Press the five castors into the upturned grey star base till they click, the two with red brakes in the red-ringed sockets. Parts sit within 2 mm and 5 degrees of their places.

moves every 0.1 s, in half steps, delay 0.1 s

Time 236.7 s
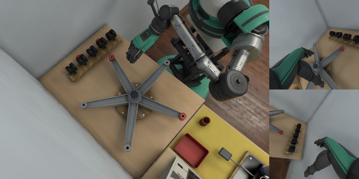C567 R467666470499600500410500456096t515488623i521606624m504606625r487607622l472604602e526665542 L502681371500600500589500545096t515512623i521394624m504394625r487393622l472396602e576655318

hold
B500503505
B500511518
B499522535
B499531551
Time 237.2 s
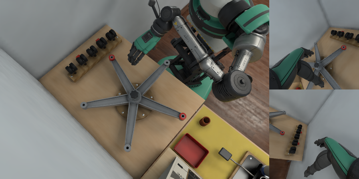C567 R467667465500600500412499453096t515488623i521606624m504606625r487607622l472604602e525665539 L504681367500600499588500548096t515512623i521394624m504394625r487393622l472396602e579655316

B498538563
B498542570
B497543571
B498540566
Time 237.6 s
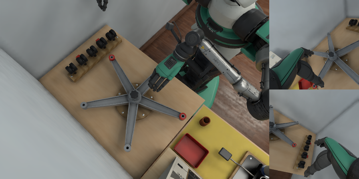C567 R473666426499600500421500439096t515488623i521606624m504606625r487607622l472604602e517665512 L527681336500600500578500563096t515512623i521394624m504394625r487393622l472396602e606655301

B498534555
B499525541
B500514523
hold
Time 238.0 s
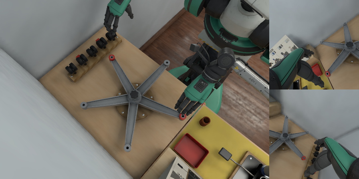C567 R483666396499600501431500428096t515488623i521606624m504606625r487607622l472604602e513664486 L549681315499600500568500573096t515512623i521394624m504394625r487393622l472396602e635655292

hold
hold
hold
hold
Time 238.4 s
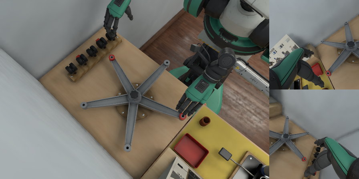C567 R482666396499600500431500428096t515488623i521606624m504606625r487607622l472604602e512665484 L548681316500600500568500573096t515512623i521394624m504394625r487393622l472396602e637655291

hold
hold
hold
hold
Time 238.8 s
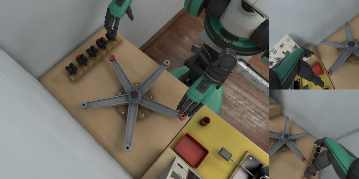C567 R482666396499600500431500428096t515488623i521606624m504606625r487607622l472604602e512665484 L549681315500600500568500573096t515512623i521394624m504394625r487393622l472396602e637655291

hold
hold
R498512499e496516495 L500512500e490536497
R498530499e492540490 L498530499e479576492
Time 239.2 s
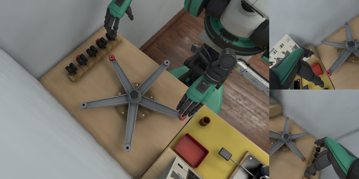C567 R482666396499600500431499428096t515488623i521606624m504606625r487607622l472604602e512665484 L549681315499600500568500573096t515512623i521394624m504394625r487393622l472396602e637655291

R498550496501500498500e487566483 L498552496501500498500e471604490
R496558495e484580479 L496560495e470610492
R498554496e486576480 L498556496501500498500e472598493
R500548500e487570483 L500548500e474588494
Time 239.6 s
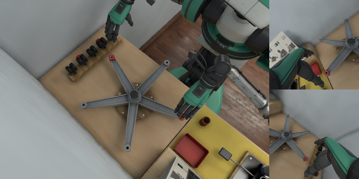C567 R481677395500600500431500428096t515488623i521606624m504606625r487607622l472604602e510677481 L548692315500600500568500573096t515512623i521394624m504394625r487393622l472396602e632673289

R503540502e487560483 L503538502e474578494
R502538501e487560483 L501540503e474578494
R502538501e486558485 L502538501e474572494
R501532503e486554485 L502534501e476558490
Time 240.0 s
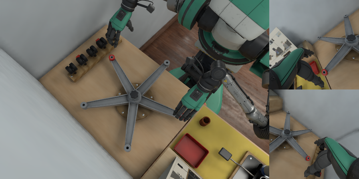C567 R482685395500600500431500428096t515488623i521606624m504606625r487607622l472604602e508691477 L548700315500600501568499573096t515512623i521394624m504394625r487393622l472396602e627690288

R502520504e487542487 L503520502499500502500e479538485
R504504505499500502500 L503504502e487512490
hold
L501492503
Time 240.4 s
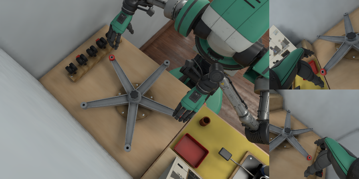C567 R482689396499600500431499428096t515488623i521606624m504606625r487607622l472604602e505700475 L549704315500600500568500573096t515512623i521394624m504394625r487393622l472396602e623699286

hold
hold
R498502496501500498500 L500504496
R491500495498504492500t500506501i500494501m500494500r500494500l500496502 L511502490e520490493
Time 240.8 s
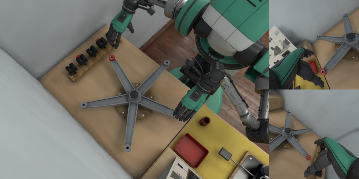C567 R482689396499600500431499428096t515488623i521606624m504606625r487607622l472604602e505699475 L549704315499600500568500573096t515512623i521394624m504394625r487393622l472396602e623698286

R483498490492508482500t500511501i500489501m500488500r500488500l500491504 L523500481e545478487
R466498482484516465500t500511501i500488501m500488500r500488500 L539500465e572468485
R451498473475524448500t500512500i500488500m500488500r500488500 L552500452e597466485
R434500466465536433500t500505501i500498500m500499500r500494500l501495502 L560500442500500500500e608472490
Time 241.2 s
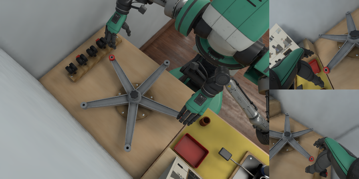C567 R479688394512599494427505431083t515498624i521595626m504596625r488596622l472597606e505696476 L553704312499600500568500573096t515512623i521394624m504394625r487393622l472396602e631694284

R423502461457544423500t501522500i500490501m500494500r500495500l501494503 L563498440e605486499
R415504459449550421500t500504500i500497500r500497500l500494503 L562500442e599500505
R415504459446554422500t500510500i500494500m500496500r500497500 L562500442
R416506457444554422500t501526494i500483498m500489499 L563502440
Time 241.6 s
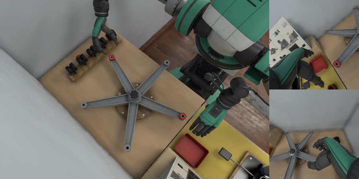C567 R464688384554570454419530451059t516513625i521585626m504588625r488588622l472590609e506687477 L567704298499600500568501573096t515512623i521394624m504394625r487393622l472396602e652690283

R419506457443554424500t500495500i500501500m500499500 L563498440
R422508459443554424500 L561500443
R426510461441554423500t499480501e497534498 L557500448
R431512464442552421500e500536500 L546500458
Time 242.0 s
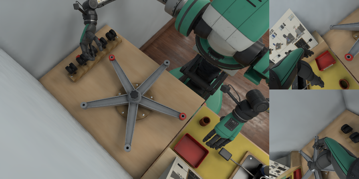C567 R449686374553513416426556462058t515512625i521584626m504586625r488587622l472589609e506687477 L579704286499600500568500573096t515512623i521394624m504394625r487393622l472396602e671691287

R436514467444550418500e499556495 L533500471
R441516470448546416500e499566490 L516500484
R446514470447544413500e496556486 L506500494
R452514476449540409500
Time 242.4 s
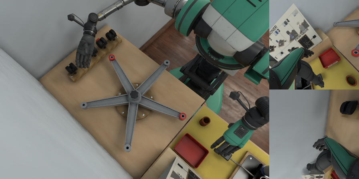C567 R436687368521464409447574459064t515507624i521586626m504587625r488587622l472589609e505697475 L585704281499600500568500573096t515512623i521394624m504394625r487393622l472396602e681690292

R455516478451536406500
R458512480450530408500
R462512482450528408500
R465512489448526407500
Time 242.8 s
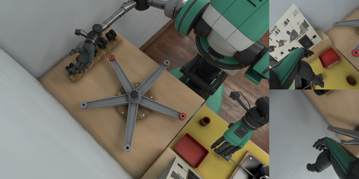C567 R422689364461438432490577436064t515507624i521586626m504587625r488587622l472589609e505703473 L585704281499600500568500573096t515512623i521394624m504394625r487393622l472396602e681689292

R466510494447526408500
R468512502446526410500
R471516510446526410500
R472522520449528409500
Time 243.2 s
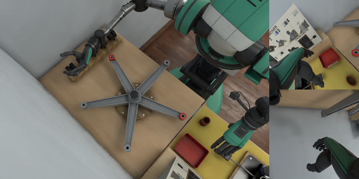C567 R413692365416459464516544412064t515507624i521586626m504587625r488587622l472589609e502702470 L585704281499600500568500573096t515512623i521394624m504394625r487393622l472396602e681689292

R473530526452530409500
R472538532455532408500
R473544538458532406500
R477548540461534405500
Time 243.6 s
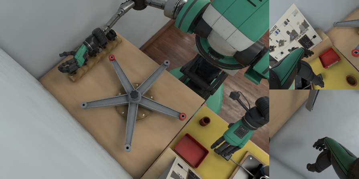C567 R406701372401512489511501401064t515507624i521586626m504587625r488587622l472589609e501698468 L585704281499600500568500573096t515512623i521394624m504394625r487393622l472396602e681689292

R481548540464536404500
R485548537468538404500
R489546535471540404500
R491548532474544406500
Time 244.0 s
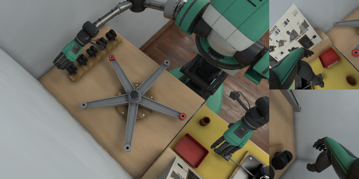C567 R403713381429570501478479405064t515507624i521586626m504587625r488587622l472589609e499698464 L585704281499600500568500573096t515512623i521394624m504394625r487393622l472396602e681689292

R493550528478546408500
R493546519482544420500
R494540510489538436500
R495528504496528456500
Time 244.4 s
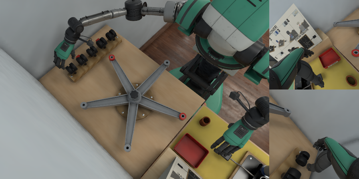C567 R403724385483598500441490420064t515507624i521586626m504587625r488587622l472589609e494700450 L585704281499600500568500573096t515512623i521394624m504394625r487393622l472396602e681689292

R497518501500518472500
R499508502
R499502502502504497500
hold
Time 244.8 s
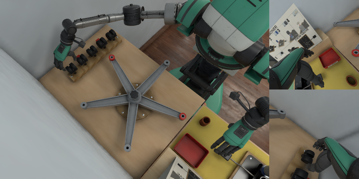C567 R404728385501600500432500427064t515507624i521586626m504587625r488587622l472589609e492698440 L585704281499600500568500573096t515512623i521394624m504394625r487393622l472396602e681689292

hold
hold
R496512500499500502500
R494526499
R494540499499500502500
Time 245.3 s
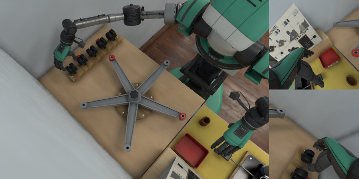C567 R403728386500600500431501427064t515507624i521586626m504587625r488587622l472589609e491699440 L585704281499600500568500573096t515512623i521394624m504394625r487393622l472396602e681689292

R495544497t500504500i500499499m500497500r500497500l500499500
R498544499t500506500i500497499m500495500r500495500l500497500
R500538500t500506500i500496500m500495500r500495500
R500532500t500505500i500495500m500495500r500495500l500496500
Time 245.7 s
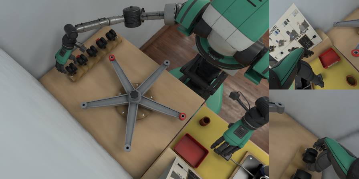C567 R402737385500600500431500427059t515510624i521585625m504584625r488584622l472587610e492702439 L585704281499600500568500573096t515512623i521394624m504394625r487393622l472396602e681689292

R500522500t500504500i500495500m500495500r500495500l500496500
R502514501t500504500i500495500m500495500r500495500l500496500
Rt500504500i500495500m500495500r500495500l500497500
R500498500t500504500i500495500m500495500r500495500l500497500
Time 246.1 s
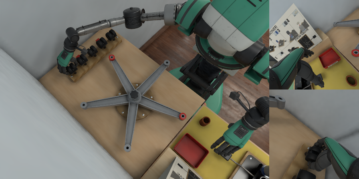C567 R402742385500600500431500427048t515515624i521579625m504578625r488578622l472582610e492704440 L585704281499600500568500573096t515512623i521394624m504394625r487393622l472396602e681689292

Rt500499500i500495500m500500499r500495500l500496500
Rt501518497i500492499m500496499r500497500l500493500
Rt503538488i500483496m500491497r500496499
Rt505552478i499476492m500486496r500494498
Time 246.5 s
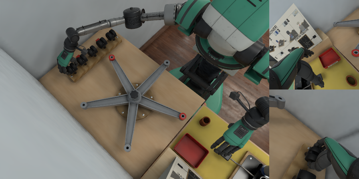C567 R402742385500600500431500427045t515515624i521575625m504576625r488574622l472577610e492704440 L585704281499600500568500573096t515512623i521394624m504394625r487393622l472396602e681689292

Rt504549479i499474492r500492498
R500496500t504549478i499471491m501484495l500497500
R500484500r501493499
R498468499
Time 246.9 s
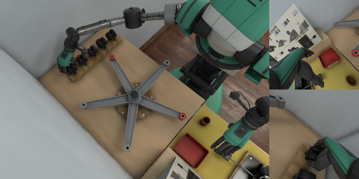C567 R402742385500600500431500427041t516519624i520576625m504575625r487574622l472573610e492704440 L585704281499600500568500573096t515512623i521394624m504394625r487393622l472396602e681689292

R499450497
R503438490
R511426474501502503500
R519422456502504501500
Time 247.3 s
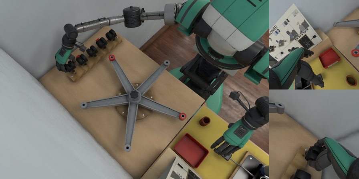C567 R402734385500600500431500427041t516519624i520576625m504575625r487574622l472571610e492701439 L585704281499600500568500573096t515512623i521394624m504394625r487393622l472396602e681689292

R529426436502508501500
R534436423502512501500
R540452412503514502500
R541460408503514502500
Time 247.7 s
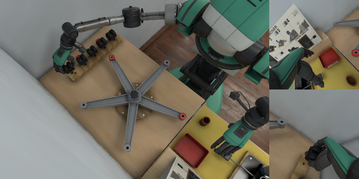C567 R407719373499600501428500431041t516519624i520576625m504575625r487574622l472571610e491697434 L585704281499600500568500573096t515512623i521394624m504394625r487393622l472396602e681689292

R543470404503514502500t502548478r501492498
R543476404502514504500e502484445
R544484403502514504500
R544488403502514504500
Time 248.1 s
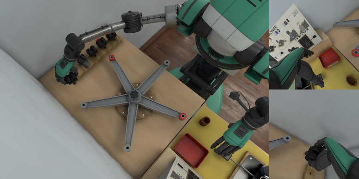C567 R416713354498600503421500439041t516519624i520576625m504575625r488574622l472571610e491694424 L585704281499600500568500573096t515512623i521394624m504394625r487393622l472396602e681689292

R542500409503514502500
R536508419503512502500
R524516444502508501500
R515518467
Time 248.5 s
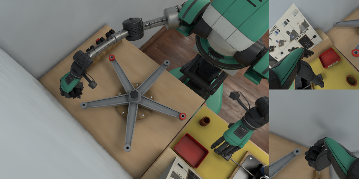C567 R423712337497600505416500446041t516519624i520576625m504575625r488574622l472571610e494692410 L585704281499600500568500573096t515512623i521394624m504394625r487393622l472396602e681689292

R507514488
hold
hold
hold
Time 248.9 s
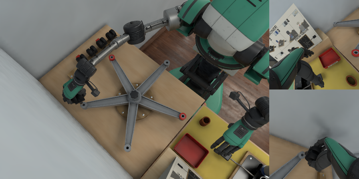C567 R426715331497600506415500448041t516519624i520576625m504575625r488574622l472571610e495693407 L585704281499600500568500573096t515512623i521394624m504394625r487393622l472396602e681689292

hold
R500500500
R503508499
R503516499
R503524499t501548478
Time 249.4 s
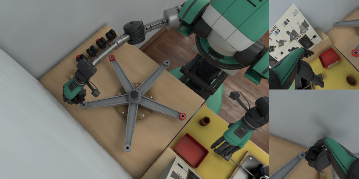C567 R426716331497600505415500448041t516519624i520576625m504575625r488574622l472571610e495693407 L585704281499600500568500573096t515512623i521394624m504394625r487393622l472396602e681689292

R502530501
R502538501
R500544500
R500546500
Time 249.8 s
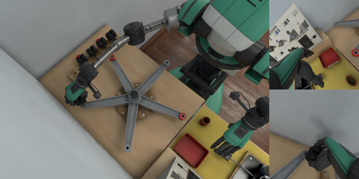C567 R426723331497600506415500448041t515519624i520575625m504575625r488575622l472571610e495697409 L585704281499600500568500573096t515512623i521394624m504394625r487393622l472396602e681689292

R502544501
R499546502
R499540502t507549479i500472492m500484496r500493499
R499540502503500495500
